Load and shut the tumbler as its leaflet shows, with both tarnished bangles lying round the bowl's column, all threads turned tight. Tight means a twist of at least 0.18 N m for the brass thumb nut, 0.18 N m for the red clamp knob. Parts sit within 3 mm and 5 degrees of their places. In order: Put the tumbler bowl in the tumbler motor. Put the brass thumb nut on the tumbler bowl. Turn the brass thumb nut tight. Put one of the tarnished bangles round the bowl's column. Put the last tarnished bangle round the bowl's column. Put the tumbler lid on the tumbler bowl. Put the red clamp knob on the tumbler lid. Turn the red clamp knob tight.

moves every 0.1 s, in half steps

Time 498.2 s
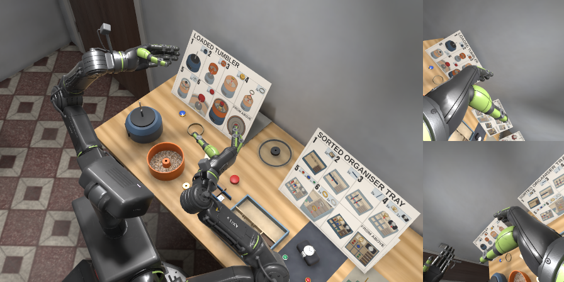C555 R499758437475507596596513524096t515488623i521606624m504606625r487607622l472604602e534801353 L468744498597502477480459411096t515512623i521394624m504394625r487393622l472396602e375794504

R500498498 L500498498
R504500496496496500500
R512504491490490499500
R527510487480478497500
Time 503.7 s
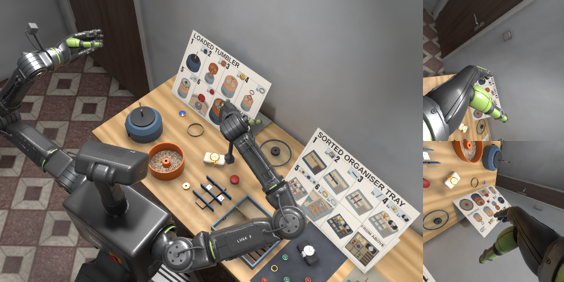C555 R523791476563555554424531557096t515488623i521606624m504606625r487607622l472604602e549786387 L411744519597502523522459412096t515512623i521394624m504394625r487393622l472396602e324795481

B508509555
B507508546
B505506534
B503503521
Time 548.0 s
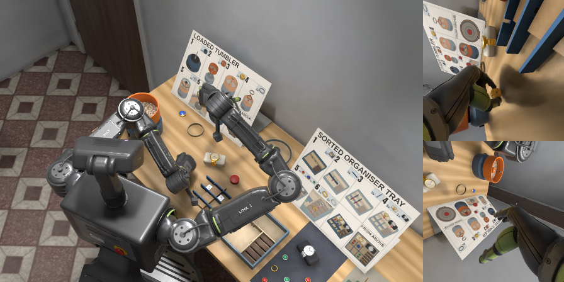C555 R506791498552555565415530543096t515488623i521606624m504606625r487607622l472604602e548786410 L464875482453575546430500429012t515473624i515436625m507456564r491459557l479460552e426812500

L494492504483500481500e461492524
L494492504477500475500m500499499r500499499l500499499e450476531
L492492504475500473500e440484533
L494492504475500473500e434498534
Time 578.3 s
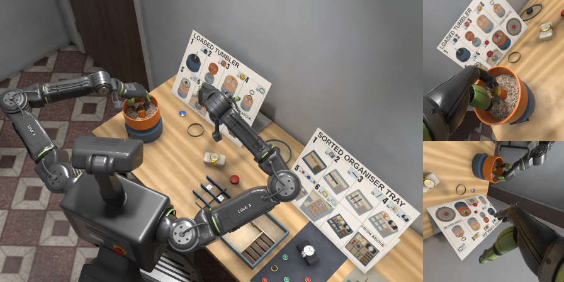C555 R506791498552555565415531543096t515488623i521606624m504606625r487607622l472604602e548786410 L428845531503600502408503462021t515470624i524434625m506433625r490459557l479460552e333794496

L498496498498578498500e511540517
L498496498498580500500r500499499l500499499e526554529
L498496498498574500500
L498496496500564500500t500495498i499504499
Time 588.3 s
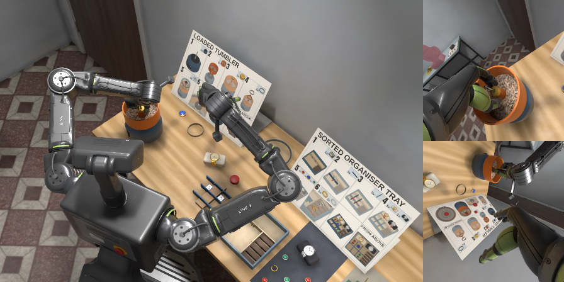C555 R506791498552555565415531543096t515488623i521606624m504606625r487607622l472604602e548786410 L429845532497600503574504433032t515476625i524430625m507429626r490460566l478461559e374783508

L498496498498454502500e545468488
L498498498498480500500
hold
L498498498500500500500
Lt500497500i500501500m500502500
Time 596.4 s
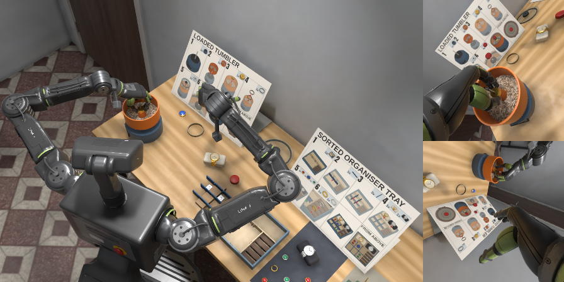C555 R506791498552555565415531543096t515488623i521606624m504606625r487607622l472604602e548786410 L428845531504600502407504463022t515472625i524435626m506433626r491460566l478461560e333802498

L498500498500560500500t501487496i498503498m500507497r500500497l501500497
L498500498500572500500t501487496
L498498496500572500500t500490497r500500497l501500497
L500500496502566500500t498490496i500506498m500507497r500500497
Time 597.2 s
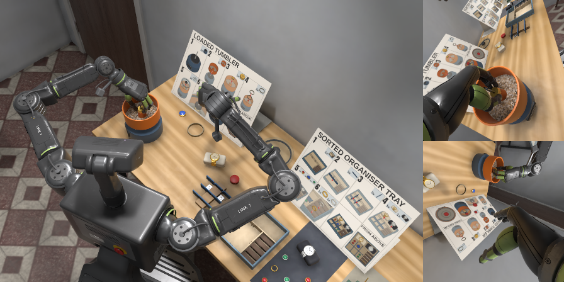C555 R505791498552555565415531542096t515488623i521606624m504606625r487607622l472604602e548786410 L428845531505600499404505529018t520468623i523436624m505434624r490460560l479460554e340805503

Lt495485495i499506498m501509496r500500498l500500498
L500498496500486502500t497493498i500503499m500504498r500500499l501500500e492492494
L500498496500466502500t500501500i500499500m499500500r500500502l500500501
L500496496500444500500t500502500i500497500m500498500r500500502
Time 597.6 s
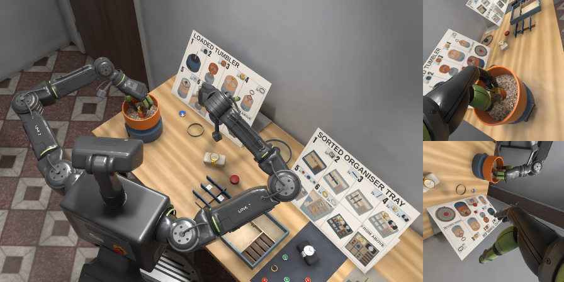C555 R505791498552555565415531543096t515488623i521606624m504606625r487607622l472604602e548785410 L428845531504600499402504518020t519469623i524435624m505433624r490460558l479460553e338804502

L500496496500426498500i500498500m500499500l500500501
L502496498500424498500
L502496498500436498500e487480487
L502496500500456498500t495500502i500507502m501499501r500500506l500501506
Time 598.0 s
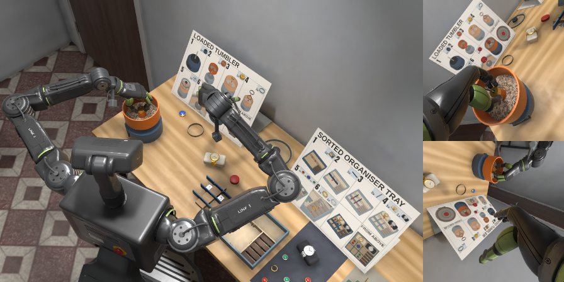C555 R505791498552555565415531543096t515488623i521606624m504606625r487607622l472604602e548786410 L428845531504600501404504472023t520470623i524433624m505431625r490460560l479460554e333801498

L502496498502478500500
Lt496502501i500498500
L500500498500500500500t500495498i499500498m500503499l501500500
Lt502487496i499504498m500507498r500500498l501500497
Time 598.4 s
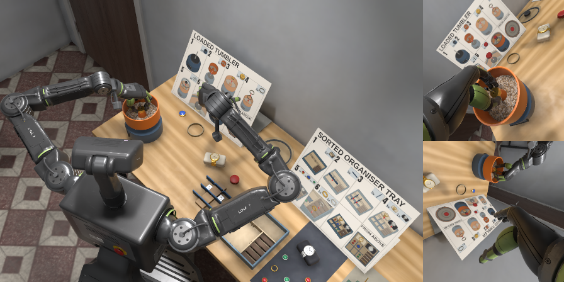C555 R506791498552555565415531543096t515488623i521606624m504606625r487607622l472604602e548786410 L428845531504600502409504458023t516471624i524435625m506431625r490460566l479461560e332800497

Lt501482494i499509497m500509496r500500497
L500496498500512500500t500487496i499507498m500507498l501500497
L498496498500534502500t499487496i499507498r500500497l501500497
L498498500500556502500r500500497
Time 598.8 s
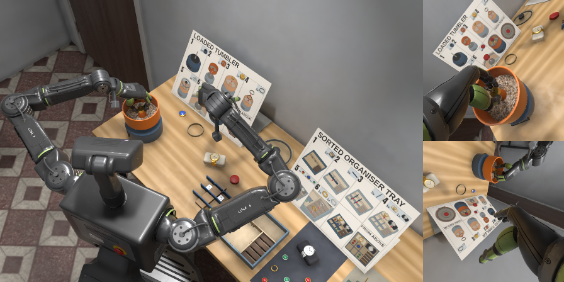C555 R506791498552555565415531543096t515488623i521606624m504606625r487607622l472604602e548786410 L428845531504600501405504469019t518469623i524435625m506433625r491460562l480461556e333801498

L498498498500568500500t498485495i499509497m500508497r500500497l500500498
L498498498500572500500t497482494i498510497m500508497r500500497l500500498
L498498498502568500500t496481493i498511497m500510496
L500498500502552500500r499499498l500499498
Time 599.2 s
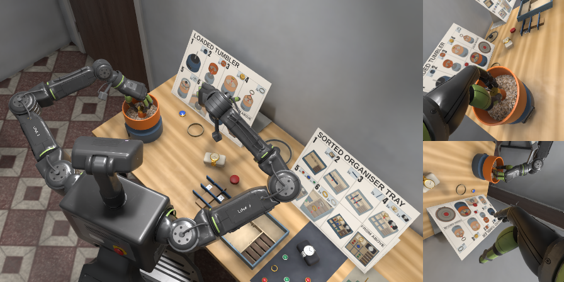C555 R505791498552555565415531543096t515488623i521606624m504606625r487607622l472604602e548786410 L428845531504600499402504518016t521466623i523437625m505433625r491460559l479461553e338804502

L500498500500528500500t493483493i499510497
Ll500499499
Lt490483494r500499499l500499499
hold
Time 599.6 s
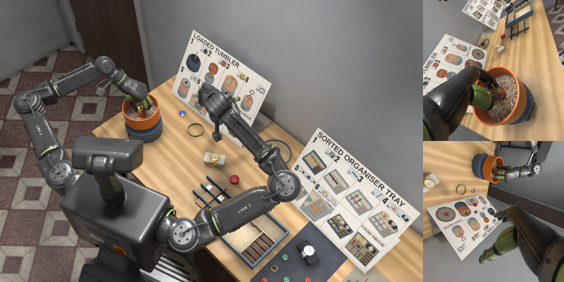C555 R505791498552555565415531543096t515488623i521606624m504606625r487607622l472604602e548786410 L428845531504600498405505530015t522466623i523437625m505434624r490460558l479460552e341804503

L500498498502492500500t494491497i499505498m501505498
L500498498502472500500t500499500i500501500m500501500r500501501l500501501e483490489
L500498498500450500500t500502500i500498500m500498500
L500496498500430500500t500503500i500496500m500496500
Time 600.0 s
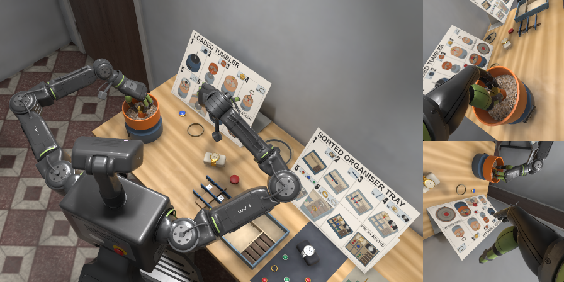C555 R506791498552555565415531543096t515488623i521606624m504606625r487607622l472604602e548786410 L428845531504600500401504510019t522468624i524436625m505433625r490460558l478460552e337803501

L500496498500424500500t500503500
L502496498500432498500
L502498496500448498500t493499501i500499501m501506501r500500508l501501507
L502498496500472498500i500498501m501510501
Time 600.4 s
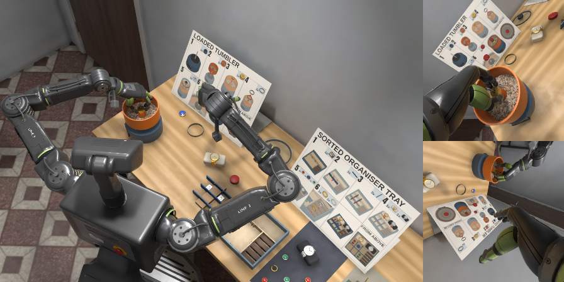C555 R505791498552555565415531543096t515488623i521606624m504606625r487607622l472604602e548786410 L428845531504600502408504462024t521471624i523432625m505431625r490460560l479461554e332801497

hold
Lt498499500i500502500m500501499
Lt500488496i500507498m500505496r500499499l500499499
Lt501479493i499511497m500509495r500500497l500500498
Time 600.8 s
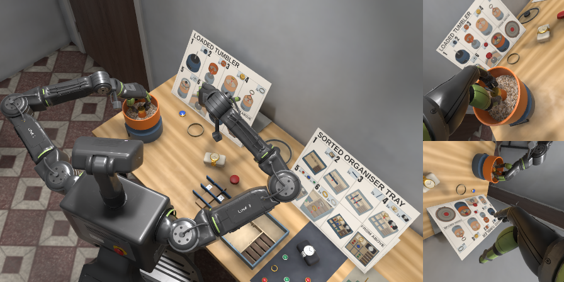C555 R506791498552555565415531543096t515488623i521606624m504606625r487607622l472604602e548786410 L428845531504600502409505458021t517470624i524434625m506433626r490460565l479461559e332801497

L500498498500506500500t501475491i499512497m500513495l501500497
L500498498500526502500t500485495i499506498m500510496r500500497l501500497e502496502
L500498498500548502500r500500497
L498498498500566500500t499485495i499507498r500500497l500500498
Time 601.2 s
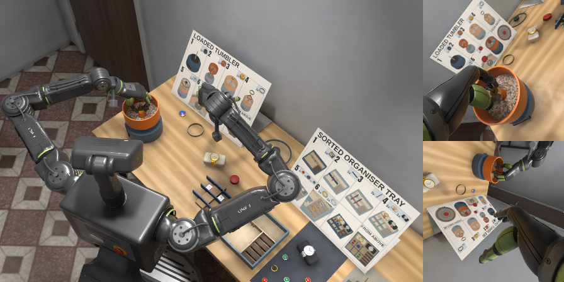C555 R505791498552555565415531543096t515488623i521606624m504606625r487607622l472604602e548786410 L428845531504600501403504476018t520468624i524435625m506434625r490460562l479461555e333801498

L498498498500574500500t497482494i499508498m500511496r500500497l500500498
L500498496500570500500t495480493i499511497m500511496l500499498
L500498494500560500500t493480492m500511496r500499497l500499498
L500498496502534500500m500512495l500499498
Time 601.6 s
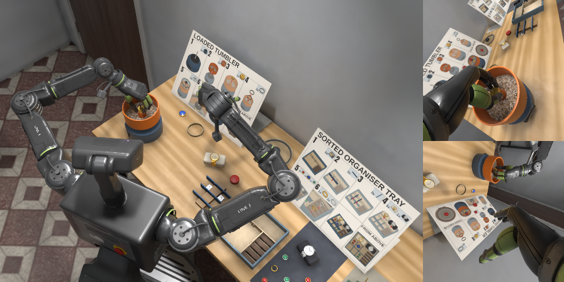C555 R505791498552555565415531543096t515488623i521606624m504606625r487607622l472604602e548786410 L428845531504600498403505524015t523466623i524437624m505434625r490460558l479460553e340804503

L500498498t492481492
L500498498500504500500r499499499l500499499
L500498498500502500500
Lt490482493i498508498r500499499l500499499
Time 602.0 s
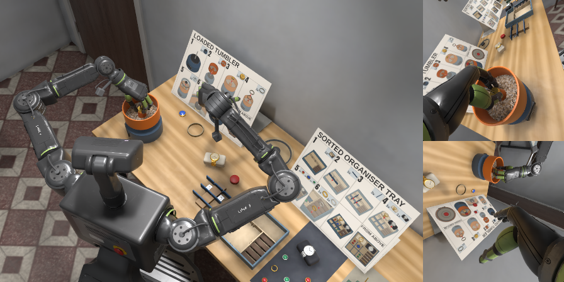C555 R505791498552555565415531543096t515488623i521606624m504606625r487607622l472604602e548786410 L428845531505600499405505530014t523465623i524437624m505435625r490459557l478459551e341804503

Lt495487496i499505499m501508497
Lt498496499i500502499m500503499l500501500
Lt500501500i501499500m500499500r500501501l500501501
Lt500503500i500497500m500496500
Lt499506500i500495500m500494500
Lt494511500i500492500m501492500r500501502l500500502
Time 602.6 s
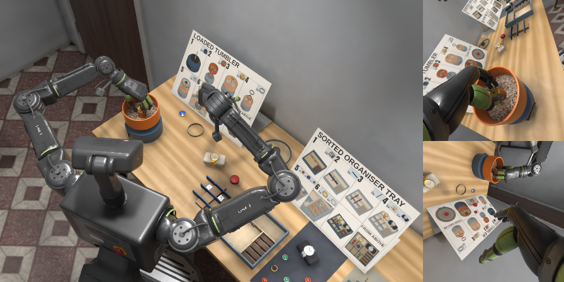C555 R505791498552555565415531543096t515488623i521606624m504606625r487607622l472604602e548786410 L428845531504600499405505530025t524471623i524432625m504429625r490459557l478459552e341804503

Lt493510501i500494501m501496501r500501506l501501505
Lt494506501m501499500r500500505
Lt496503501m501501500r500500503l500500502
Lr500500502l500500502
Lr500500502
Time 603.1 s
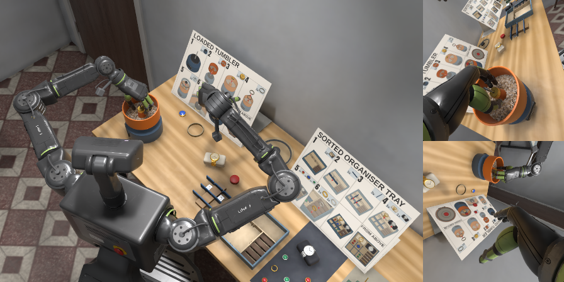C555 R505791498552555565415531543096t515488623i521606624m504606625r487607622l472604602e548786410 L428845531504600499405505530037t516479625i524427626m506427625r490460564l478460557e341804503

Lt499500500r500500502
Lr500500502l500500502
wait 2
R494508506498500502500 L500480498
R485524517494502504500 L500460498e504480500
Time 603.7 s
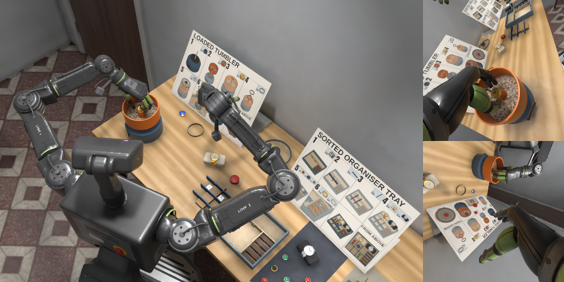C555 R505792499552557564415530542096t515488623i521606624m504606625r487607622l472604602e548786411 L428843531504600499405505530037t515479625i524427626m506427625r490460566l478460559e341804503

R472546534488504509500 L500434498e504470498
R464560546485506513500 L496414498502500500500
R459570554481508517500 L478420509512498493500l501501500
R457574556479508521500 L457440524521496487500
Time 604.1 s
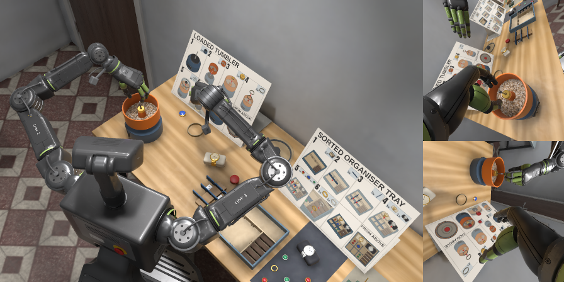C555 R498804508549567555414527543096t515488623i521606624m504606625r487607622l472604602e543788422 L426829532506600502405505530037t515479625i524427626m506427625r490460566l478461559e340798502

R455572554477508523500 L440468533529496482500
R459568552477508523500e463522560 L436488535531496482500
R463566550475508523500 L438498533531496482500
R466564548475510525500 L446500531531496482500
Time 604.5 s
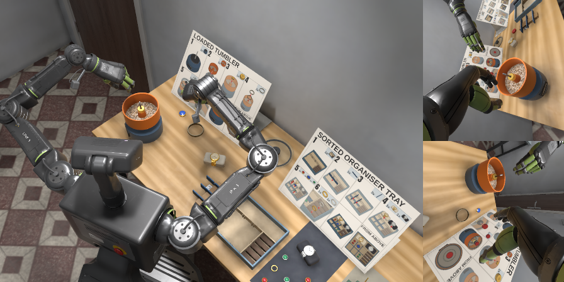C555 R487822521537586536412520544096t515488623i521606624m504606625r487607622l472604602e535793436 L412825542521594527405513528037t515479625i524427626m506427625r490460566l479461559e328803494

R470568544477510527500 L450500531533496482500
R476574537479510527500 L449500529533496484500
R481584529477508525500 L447502527533496484500
R487590521477508525500 L447502527533496482500
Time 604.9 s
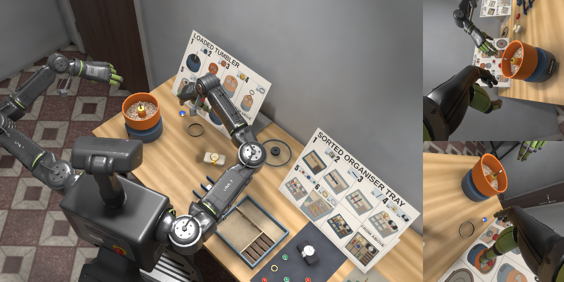C555 R482839528521596517413511548096t515488623i521606624m504606625r487607622l472604602e528804445 L401826550531581550406518529037t515479625i524427626m506427625r490460566l479461559e318808484

R491596515481510525500e483558519 L446506531533496482500e478510471
R495600512483508525500e485560513 L446512533533496484500e485508477
R498600508485506521500 L448532531533496484500
R500594504487506519500 L453552524531496484500
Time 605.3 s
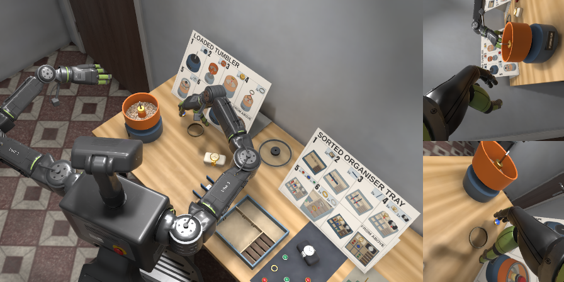C555 R480861531505600504415502552096t515488623i521606624m504606625r487607622l472604602e525817449 L390830558538563568408522531037t515479625i524427626m506427625r490460566l479461559e311811474

R500570500491506513500 L469552514523496489500
R500546498494504508500 L486540505516498493500
R502520498 L498520498510500497500
hold
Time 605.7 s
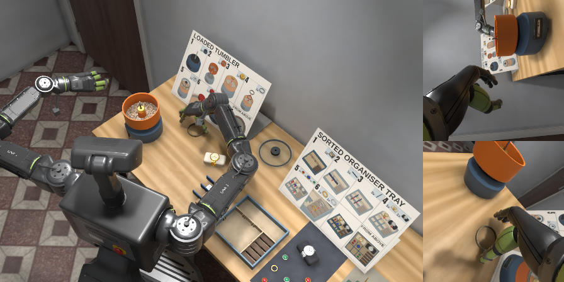C555 R480870531499600500416500554096t515488623i521606624m504606625r487607622l472604602e523825449 L388837560540554574408524532037t515479625i524427626m506427625r490460566l479461559e309813470

hold
hold
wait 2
L504496498
hold
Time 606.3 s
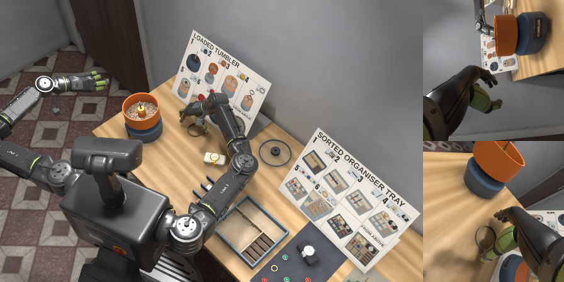C555 R480870531500600500416500554096t515488623i521606624m504606625r487607622l472604602e523824449 L388837560540554574408523533037t515479625i524427626m506427625r490460566l479461559e309813470

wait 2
Rm500499500
Ri498500500m500485500r500492501l500499501
Ri496500500m500453485r500462496l502480507
Ri495500500m501445465r502437471l505448498
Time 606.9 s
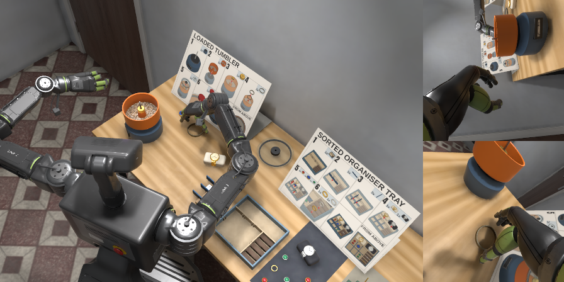C555 R480870531500600500416500554085t515488623i518605624m504571618r487579621l473591608e523824449 L388837560540554574408523533037t515479625i524427626m506427625r490460566l479461559e309813470

Rm502459454r502448450l507438471
Ri498500500m502483465r502475452l505460452
Rr501496474l502488464
Rl500501483
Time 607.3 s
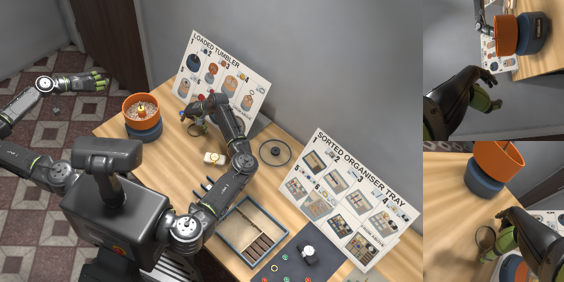C555 R480870531500600500416500554071t515488623i515605624m506543575r490540568l479539563e523824449 L388837560540554574408523533037t515479625i524427626m506427625r490460566l479461559e309813470

hold
Rt500511501i500489501r500500499l500500497
R502502496
R504506496t500507501
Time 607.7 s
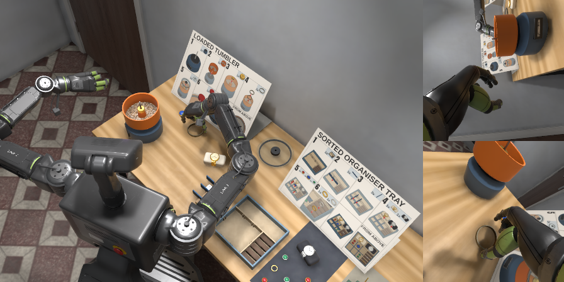C555 R480870531500600500416500554056t515498624i515595625m506543575r490540567l478539560e523825449 L388837560540554574408523533037t515479625i524427626m506427625r490460566l479461559e309813470

R506510498t500505500i500497500
R508512498t500506501i500493501m500500499r500500499
R506516498t500503500i500498501
R504518498502500500500
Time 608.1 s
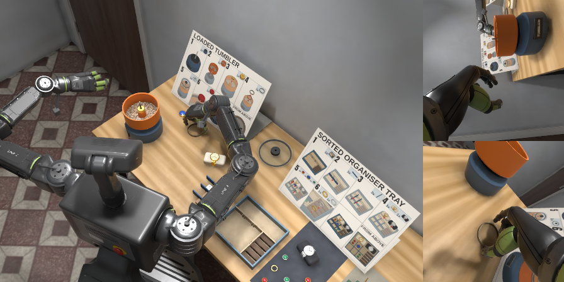C555 R481874531500600500416500554050t515502625i515591626m506543574r490540566l478539560e523826448 L388837560540554574408523533037t515479625i524427626m506427625r490460566l479461559e309813470

R500520496
R500514496
Rm500500501
hold
Ri500500499
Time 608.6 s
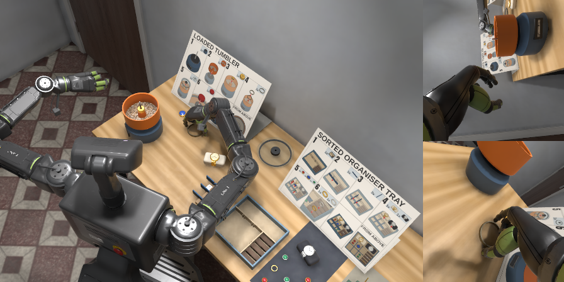C555 R481876531499600501416499554051t515501625i515592626m506543574r490540566l478539560e523828448 L388837559540554574408523533037t515479625i524427626m506427625r490460566l479461559e309813470

L502496498
Rt500504500i500498500m500500499
Rt500509500i500492501m500500497r500501498l501501498
R502502498t500506500i500494501r500500497
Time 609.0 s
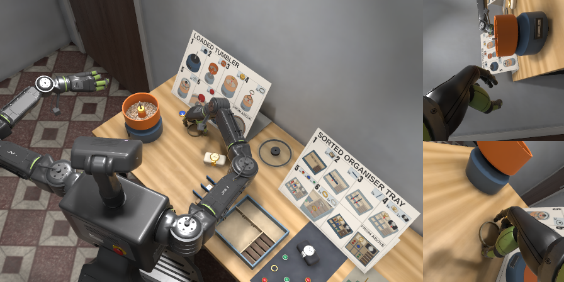C555 R481876531500600501416499554048t515504624i515591625m506543573r490540565l478539559e523828448 L388837559540554574408523533037t515479625i524427626m506427625r490460566l479461559e309812470

Rt500502500i500496500m500500497r500500497l501500497
R504502498t500505500i500495500m500500497r500500497l500500498
Ri500494500m500500497l500500498
Rt500506500i500494500m500500497r500501498l500501498
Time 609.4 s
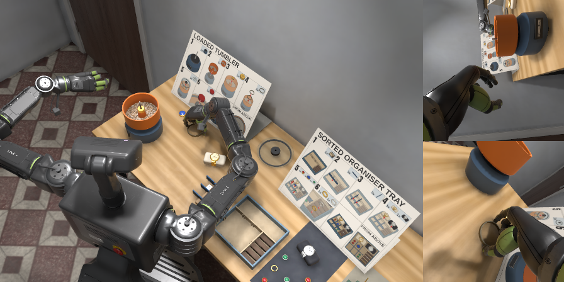C555 R481876531499600501416499554043t516507624i515589625m506543569r490540562l479540556e523828448 L388837559540554574408523533037t515479625i524427626m506427625r490460566l479461559e309812470

R502502498i500493500r500501498
Rt500506500m500501498l500501498
Rr500501498
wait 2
R502498498
R502492498
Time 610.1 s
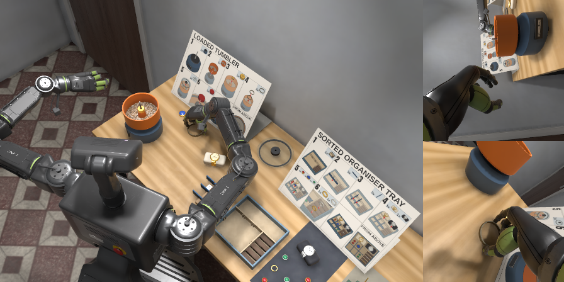C555 R481876531500600501416499554043t515508624i515588625m506544567r490542559l478541553e523828448 L388837560540554574408523533037t515479625i524427626m506427625r490460566l479461559e309813470

R502478498
R500462498500502500500e504474502
R498438496500504500500
R498418498500506500500
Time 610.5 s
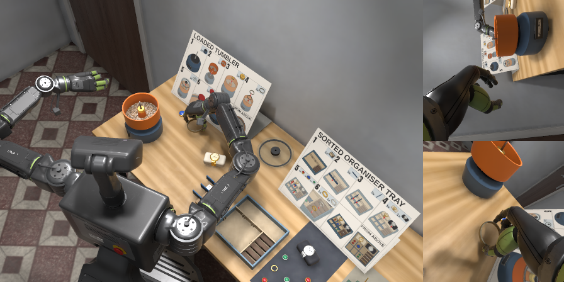C555 R481866531500600501417499556043t515508624i515587625m506544567r490542559l478541553e524823448 L388837560540554574408523533037t515479625i524427626m506427625r490460566l479461559e309812470

R494404498500508500500
R488396499500510500500
R480394497500510500500e494438506 Le498500502
R468398498500512500500e487434511
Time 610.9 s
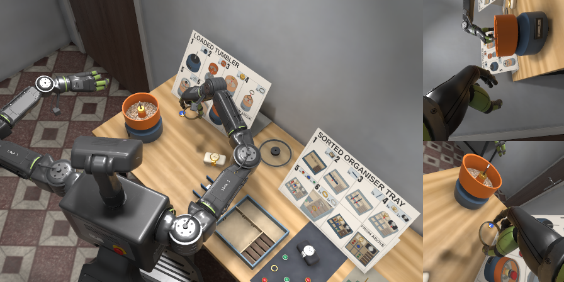C555 R478845531500600501421500561043t515508624i515587625m506544567r490542559l478541553e524812449 L388837560540554574408523533037t515479625i524427626m506427625r490460566l479461559e309812470

R452406499500514500500
R434420497500514500500
R418436498500514500500
R406450499500514500500
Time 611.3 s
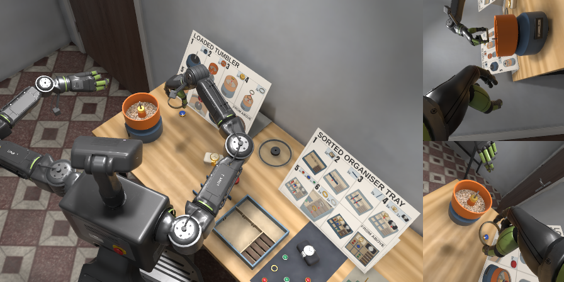C555 R462829531500600500428500570043t515508624i515587625m506544567r490542559l478541553e518801452 L388837560540554574408523533037t515479625i524427626m506427625r490460566l479461559e309812470

R402460499502514500500
R402460497502512500500e441458519
R402460497502510500500e433450518
R404468497500510500500e427450514
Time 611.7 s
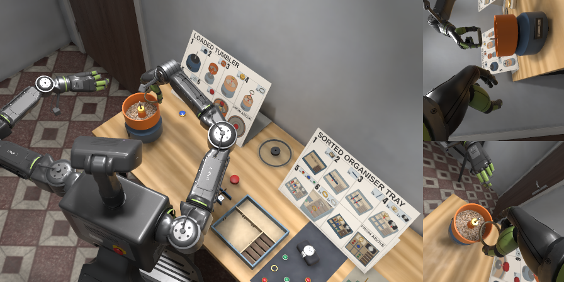C555 R441822531500600500434500575043t515508624i515587625m506544567r490542559l478541553e506792456 L388837560540554574408523533037t515479625i524427626m506427625r490460566l479461559e309812470

R414494499500510502500e439472511
R432522498502508502500
R462534498502504500500
R486532497500502500500
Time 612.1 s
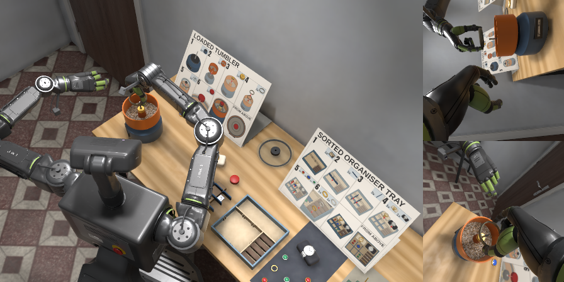C555 R428826531500600500438500579043t515508624i515587625m506544567r490542559l478541553e496789459 L388837560540554574408523533037t515479625i524427626m506427625r490460566l479461559e309812470

R500518496
R502506496
R500498496502500500500
hold
